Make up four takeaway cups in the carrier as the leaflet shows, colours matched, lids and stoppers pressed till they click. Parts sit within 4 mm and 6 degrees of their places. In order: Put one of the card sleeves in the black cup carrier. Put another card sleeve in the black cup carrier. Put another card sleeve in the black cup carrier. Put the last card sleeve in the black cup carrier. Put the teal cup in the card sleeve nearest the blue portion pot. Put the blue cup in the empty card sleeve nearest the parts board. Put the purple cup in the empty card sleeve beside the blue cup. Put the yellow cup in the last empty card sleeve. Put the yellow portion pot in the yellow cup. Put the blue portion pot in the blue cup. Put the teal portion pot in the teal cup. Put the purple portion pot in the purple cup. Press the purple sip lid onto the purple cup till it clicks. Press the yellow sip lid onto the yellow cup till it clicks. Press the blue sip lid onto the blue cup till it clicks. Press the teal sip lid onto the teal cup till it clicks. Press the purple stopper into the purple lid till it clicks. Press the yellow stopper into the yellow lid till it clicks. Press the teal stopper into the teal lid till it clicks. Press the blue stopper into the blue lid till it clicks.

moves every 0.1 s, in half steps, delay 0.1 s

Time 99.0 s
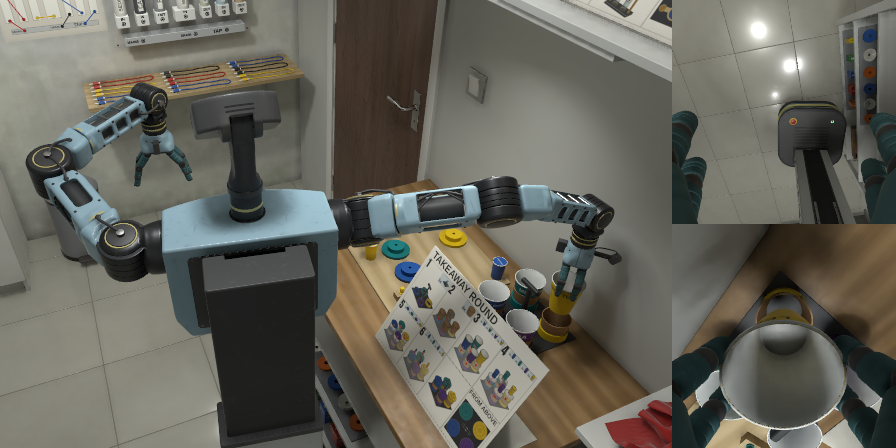C537 R652752528500600500457500410065t519459631i519540631m481540631r481459631e586670498 L391714587500600500597500523112t519566631i519434631m481434631r481566631e355670520

hold
hold
hold
R499516497
R499534497
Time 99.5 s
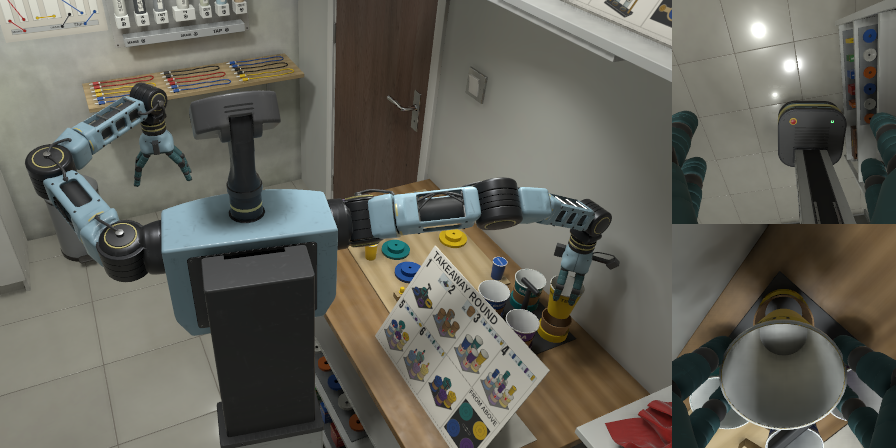C537 R652755527500600500457500410065t519459631i519540631m481540631r481459631e586671499 L391714587500600500597500523112t519566631i519434631m481434631r481566631e355670520

R498556499
R498566499
R498570499
R499564497
R499550497
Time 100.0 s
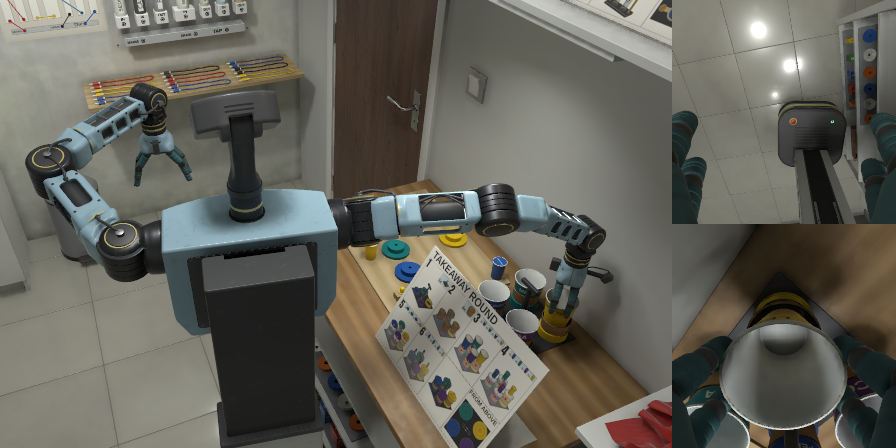C537 R652767528500600500457500410065t519459631i519540631m481540631r481459631e587678502 L391714587500600500597500523112t519566631i519434631m481434631r481566631e355670520

R499536497
R499520497
hold
hold
hold
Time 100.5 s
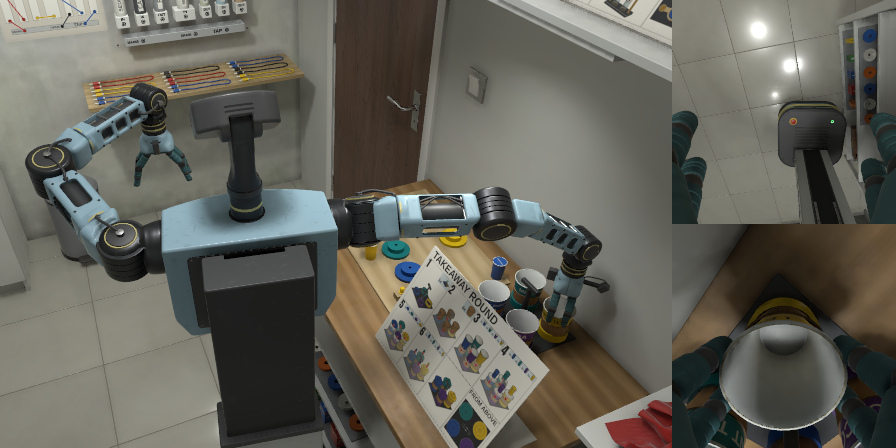C537 R652774528500600500457500410065t519459631i519540631m481540631r481459631e587683506 L391714587500600500597500523112t519566631i519434631m481434631r481566631e355670520

hold
Rt500498500i500502500m500502500r500498500
Rt500492500i500508500m500508500r500493500
Rt500489500i500512500m500512500r500489500
Ri500511500
hold
R499496497
hold
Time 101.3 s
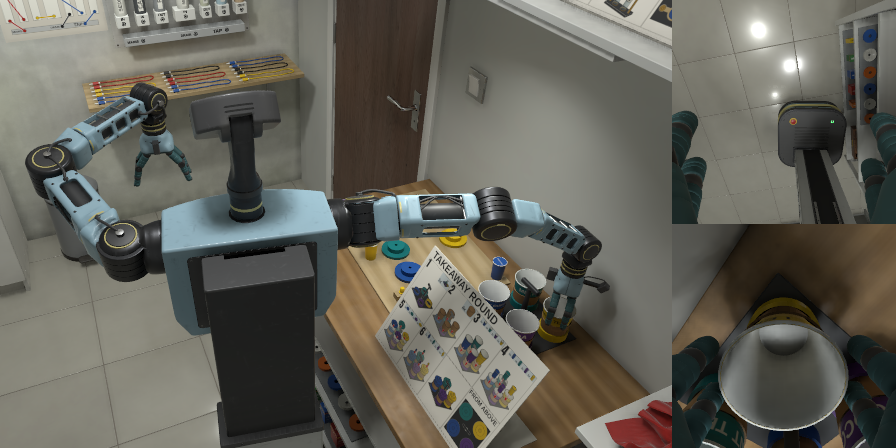C537 R652774528500600500457500410088t519448631i519552631m481552631r481448631e587683506 L391714587500600500597500523112t519566631i519434631m481434631r481566631e355670520

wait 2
R499492497
R497472497
R497444497
R494410498
R488390504500502500500
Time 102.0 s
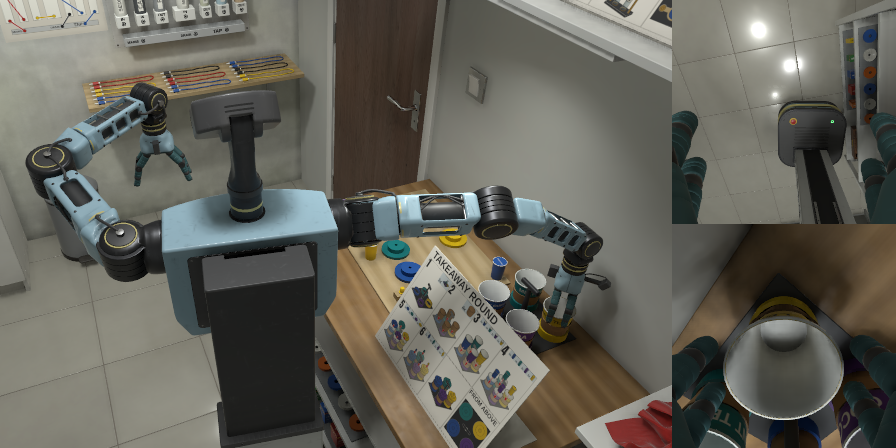C537 R652770527500600500457500410088t519448631i519552631m481552631r481448631e587680504 L391714587500600500597500523112t519566631i519434631m481434631r481566631e355670520

R463392521501506503500
R435412541501512503500e482424462
R407446559502516505500
R393474569502522505500
R386498571504524506500
